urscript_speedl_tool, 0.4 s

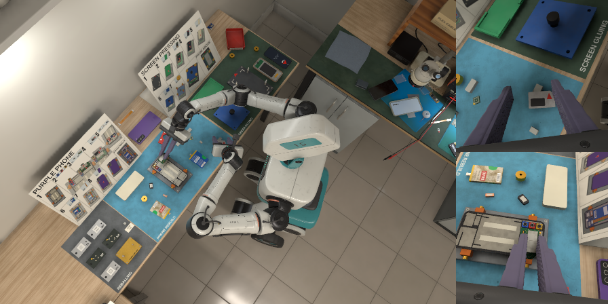R -158 1637 500, -38 76 -53, -81 0 59, 15. L 102 1653 585, -14 77 63, 98 18 0, 59. Base. Camera 2499, 8 95 30, 100 -8 0

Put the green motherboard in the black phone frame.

speedl(in_tool([-0.009, -0.005, 0.066, 0.00, 0.00, 0.00]), a=5) # right
rq_move(240) # right
speedl(in_tool([-0.021, 0.028, 0.035, -0.08, 0.02, 0.12]), a=5) # left
rq_move(137) # left
set_base([0.000, 0.000, 0.000])
